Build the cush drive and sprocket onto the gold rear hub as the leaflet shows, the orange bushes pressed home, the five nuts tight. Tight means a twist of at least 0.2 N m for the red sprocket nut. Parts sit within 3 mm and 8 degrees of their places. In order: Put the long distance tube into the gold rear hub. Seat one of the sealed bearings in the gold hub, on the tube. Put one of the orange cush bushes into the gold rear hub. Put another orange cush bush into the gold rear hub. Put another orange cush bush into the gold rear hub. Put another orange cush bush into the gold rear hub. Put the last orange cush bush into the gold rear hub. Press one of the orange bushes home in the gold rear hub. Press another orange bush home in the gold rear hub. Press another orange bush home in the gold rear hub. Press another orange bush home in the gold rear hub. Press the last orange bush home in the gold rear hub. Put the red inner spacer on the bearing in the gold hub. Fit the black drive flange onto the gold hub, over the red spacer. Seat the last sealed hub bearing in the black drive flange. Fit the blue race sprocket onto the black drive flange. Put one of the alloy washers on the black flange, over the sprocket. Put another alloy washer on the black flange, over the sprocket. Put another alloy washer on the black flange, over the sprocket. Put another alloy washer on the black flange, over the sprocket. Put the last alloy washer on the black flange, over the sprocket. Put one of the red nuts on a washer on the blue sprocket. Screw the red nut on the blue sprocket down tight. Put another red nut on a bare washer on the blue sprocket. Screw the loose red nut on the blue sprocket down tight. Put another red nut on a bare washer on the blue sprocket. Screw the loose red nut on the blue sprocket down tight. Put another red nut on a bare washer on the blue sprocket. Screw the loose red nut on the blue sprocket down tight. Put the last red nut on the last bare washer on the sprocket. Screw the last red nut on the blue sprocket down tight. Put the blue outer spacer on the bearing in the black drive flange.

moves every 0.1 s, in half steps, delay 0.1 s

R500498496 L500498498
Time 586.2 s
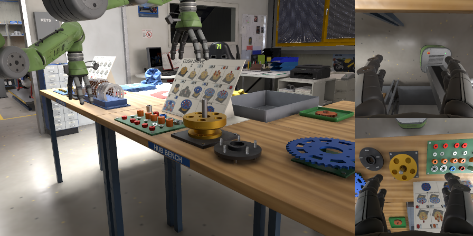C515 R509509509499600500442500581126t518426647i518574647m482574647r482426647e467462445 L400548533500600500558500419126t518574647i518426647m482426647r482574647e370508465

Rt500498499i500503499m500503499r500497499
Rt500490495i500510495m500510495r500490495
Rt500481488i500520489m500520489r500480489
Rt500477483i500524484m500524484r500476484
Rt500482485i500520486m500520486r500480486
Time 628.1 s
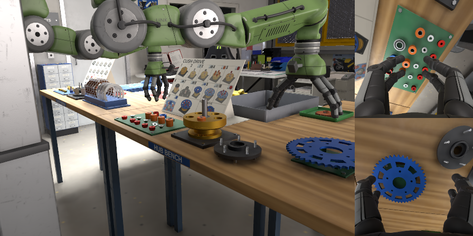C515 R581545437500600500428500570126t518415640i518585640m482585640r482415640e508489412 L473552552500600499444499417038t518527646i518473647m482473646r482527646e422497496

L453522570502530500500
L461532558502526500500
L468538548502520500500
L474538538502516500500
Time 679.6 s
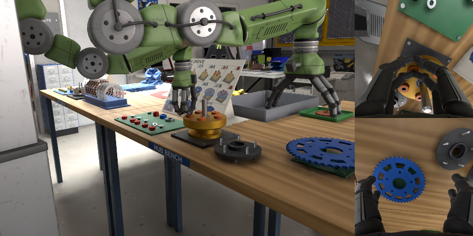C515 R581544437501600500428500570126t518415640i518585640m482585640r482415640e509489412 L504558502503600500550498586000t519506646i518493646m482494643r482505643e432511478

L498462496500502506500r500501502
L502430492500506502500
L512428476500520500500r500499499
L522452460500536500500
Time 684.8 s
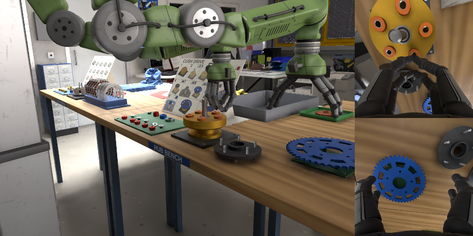C515 R582545437500600500428500570126t518415640i518585640m482585640r482415640e508489412 L534552488500600500592500539000t518504645i518493646m482495647r482505647e458498476

Lt500500499i500503498m500505497r500495497
L496484500t500502500i500501499m500502498r500498498
L498462500t500510501i500493500m500493499r500507499
L492446508500496500500t500518501i500483501m500482500r500518500
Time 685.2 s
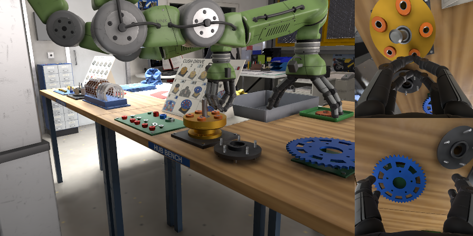C515 R581545437500600500428500570126t518415640i518585640m482585640r482415640e508489412 L534550488500600500592500539000t518506646i518492646m482493647r482506646e458497476

L482440522500490500500t500519501i500481501m500480501r500521501
L468452544500480500500
L453478566500470500500i500493500m500492500r500508500
L443498581500464502500
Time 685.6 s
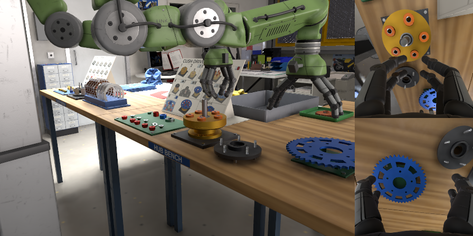C515 R582545437500600500428500570126t518415640i518585640m482585640r482415640e508489412 L530539495500600500587500549035t518526647i518475647m482475647r482526647e455494480

L441506587500462502500
L443506587500462500500m500500499
L443508585500460500500t500499500i500501500m500501500r500499500
L443508585500460500500
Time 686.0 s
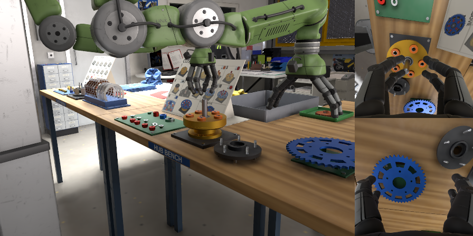C515 R581545437500600500428500570126t518415640i518585640m482585640r482415640e508489412 L518540514500600500570500572037t518527647i518473647m482473646r482527647e447496487

L443508585500462500500
L441508587500462502500
L441506587502462502500
L441506587502462500500
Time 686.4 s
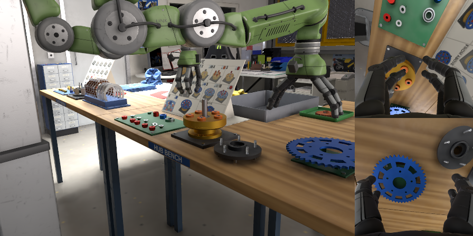C515 R581545437500600500428500570126t518415640i518585640m482585640r482415640e508489412 L506542533500600499546501589036t518526647i518474647m482474647r482526647e441497494

L441508585500462500500
L441510585500460500500
L443510585502460500500
L445518584502462500500
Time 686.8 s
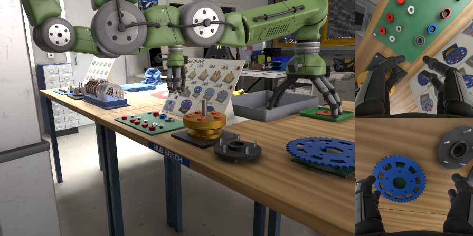C515 R581545437500600500428500570126t518415640i518585640m482585640r482415640e508489412 L494544551500600499518501598036t518526647i518474647m482474647r482526647e437496503

L443536583502464500500
L447552576502466500500
L451564570502468500500
L459564560502472500500
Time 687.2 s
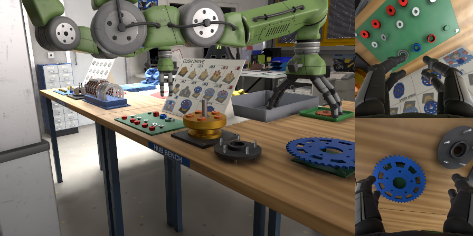C515 R581545437500600500428500570126t518415640i518585640m482585640r482415640e508489412 L483553569500600499491501600036t518526647i518474647m482474647r482526647e433498511

L464556550502476500500
L474540536502482500500
L482528524502488500500
L490516512
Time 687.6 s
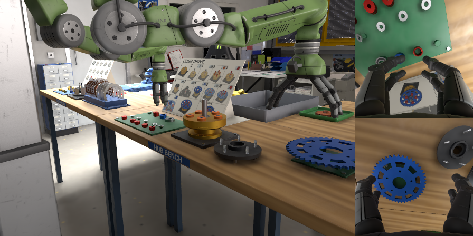C515 R581545437500600500428500570126t518415640i518585640m482585640r482415640e508489412 L476564580499600499474501597036t518526647i518474647m482474647r482526647e432498517

L496506504502498500500
hold
hold
hold
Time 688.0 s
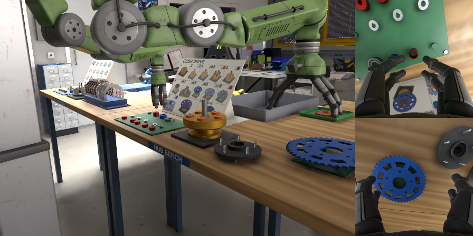C515 R581545437500600500428500570126t518415640i518585640m482585640r482415640e508489412 L475566581499600500472500596036t518526647i518474647m482474647r482526647e432499517

hold
hold
L500498496
hold
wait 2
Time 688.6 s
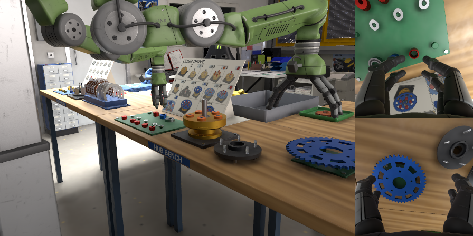C515 R581545437500600500428500570126t518415640i518585640m482585640r482415640e508489412 L476566581499600500473500596036t518526647i518474647m482474647r482526647e432499517

L498512498
L498526498
L496534496
L498536498
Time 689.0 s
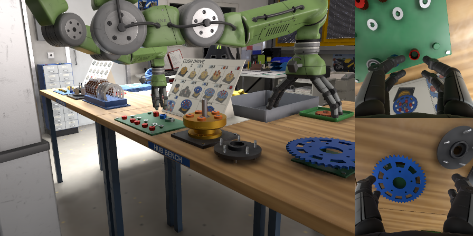C515 R581545437500600500428500570126t518415640i518585640m482585640r482415640e508489412 L476570581499600500473500596036t518526647i518474647m482474647r482526647e432500517

L498532498
L498520498
L498508498
hold
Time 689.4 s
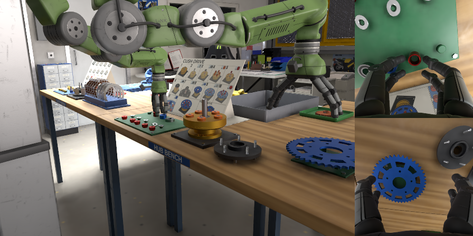C515 R581545437500600500428500570126t518415640i518585640m482585640r482415640e508489412 L476576580499600500473500596036t518526647i518474647m482474647r482526647e433501518

hold
Lt500497500i500503500m500503500r500497500
Lt500495500i500506500m500505500r500495500
Lt500495500m500505500r500495500
Lt500495500i500506500m500505500r500495500
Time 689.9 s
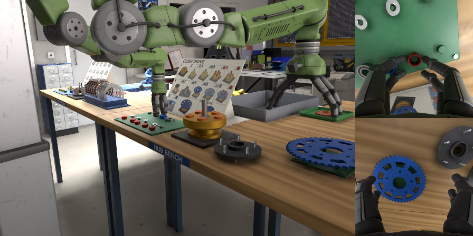C515 R581545437500600500428500570126t518415640i518585640m482585640r482415640e508489412 L476576580499600500473500596029t518522647i518478647m482477647r482523647e433501517

Lt500495500i500506500m500505500r500495500
Lt500499500i500501500m500505500r500495500
Lm500505500r500495500
Lm500505500r500495500
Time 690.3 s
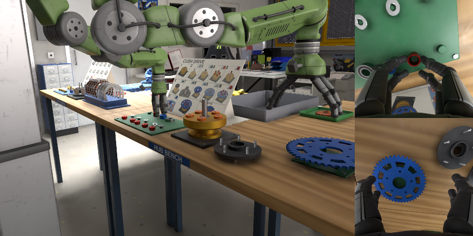C515 R581545437500600500428500570126t518415640i518585640m482585640r482415640e508489412 L476576580499600500473500596025t518520647i518480648m482482647r482517647e433501517

Li500501499m500505500r500495500
Lm500505500r500495500
Lm500505500r500495500
Lm500505500r500495500
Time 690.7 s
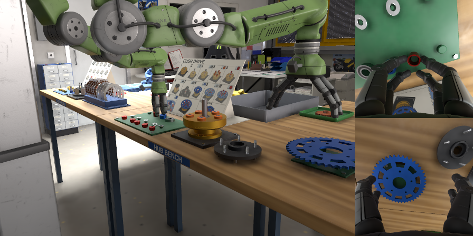C515 R581545437500600500428500570126t518415640i518585640m482585640r482415640e508489412 L476576580499600500473500596025t518520647i518479647m482488647r482512647e433501517

Lm500505500r500495500
Lm500506500r500495500
Lt500496498i500505498m500504498r500496498
Lt500491497i500511496m500509495r500491495
